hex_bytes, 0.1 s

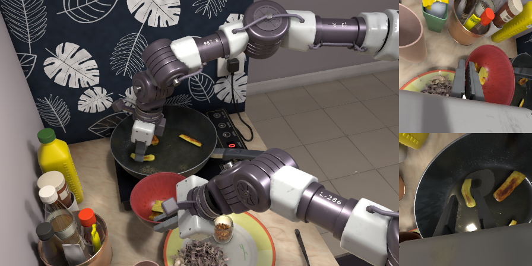R -164 678 700, -24 97 2, 11 1 99, 34. L -99 639 448, -72 68 13, -9 -27 96, 6. Camera 761, -1 65 76, 100 1 0

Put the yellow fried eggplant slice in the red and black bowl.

8037FF808800800800AC6800800800800800800FF6
